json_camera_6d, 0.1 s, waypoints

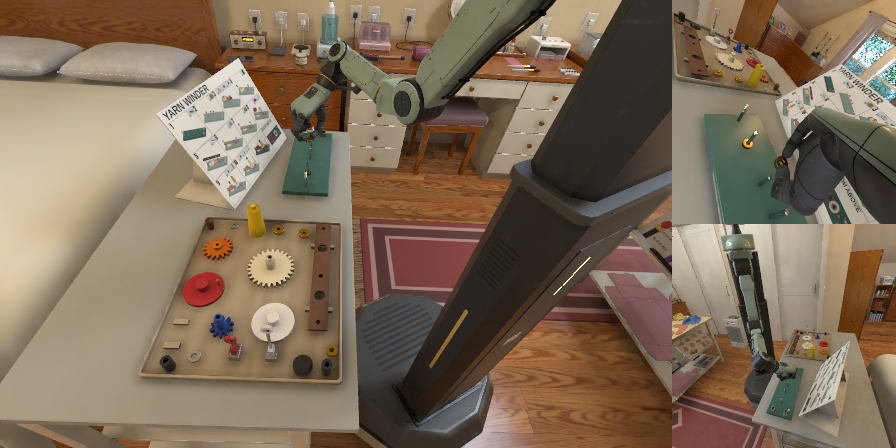R -92 -271 1029, -12 74 66, -78 34 -53, 5, tips 22 38 129, 24 71 131, 8 54 76, -13 52 67. Base. Camera 630, 5 -71 -70
{"arm": {"position": [-0.092, -0.271, 1.029], "rotation": [0.617, 0.573, -0.540, -0.778, 0.342, -0.527], "gripper": 0.005, "thumb": [0.022, 0.038, 0.129], "index": [0.024, 0.071, 0.131], "middle": [0.008, 0.054, 0.076], "ring": [-0.013, 0.052, 0.067]}, "base": [0.000, 0.000, 0.000]}

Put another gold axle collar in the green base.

{"arm": {"position": [-0.091, -0.260, 1.051], "rotation": [0.623, 0.576, -0.529, -0.774, 0.354, -0.525], "gripper": 0.000, "thumb": [0.023, 0.044, 0.126], "index": [0.025, 0.066, 0.128], "middle": [0.008, 0.054, 0.075], "ring": [-0.013, 0.052, 0.067]}, "base": [0.000, 0.000, 0.000]}
